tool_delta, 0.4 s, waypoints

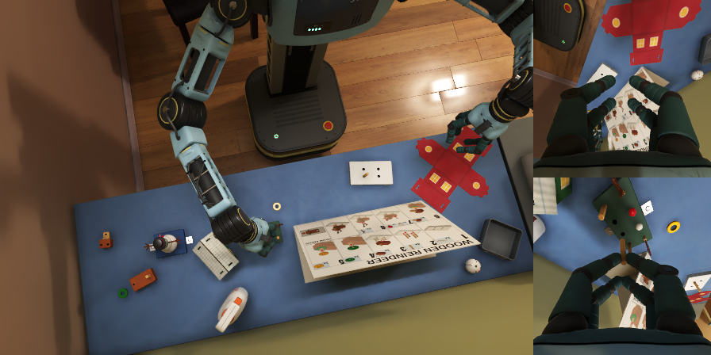R 4 1018 16, 35 93 -13, 34 0 94, 3, tips 19 -7 131, 19 12 131, -19 6 130, -19 -6 130. L 493 901 262, -18 96 -20, 68 -3 -74, 17, tips 18 17 131, 19 -16 131, -19 -17 131, -19 16 131. Base. Camera 1869, 0 98 18, 100 0 0

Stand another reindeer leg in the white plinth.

R415623495508502522497t500510496i500484493m500490495r500510495 L500500500500500500499i500500500m500500500r500501500 B500500500
